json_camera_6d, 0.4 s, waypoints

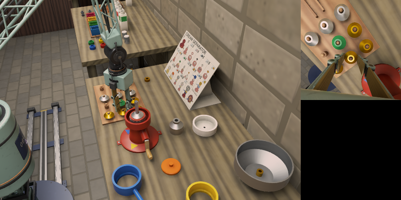R -146 47 1455, 4 78 63, 88 27 -40, 55. Camera 974, -4 -78 -62
{"arm": {"position": [-0.146, 0.047, 1.455], "rotation": [0.480, -0.564, 0.672, 0.877, 0.273, -0.396], "gripper": 0.055}}

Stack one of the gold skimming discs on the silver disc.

{"arm": {"position": [-0.139, -0.057, 1.337], "rotation": [0.480, -0.565, 0.671, 0.877, 0.272, -0.397], "gripper": 0.053}}
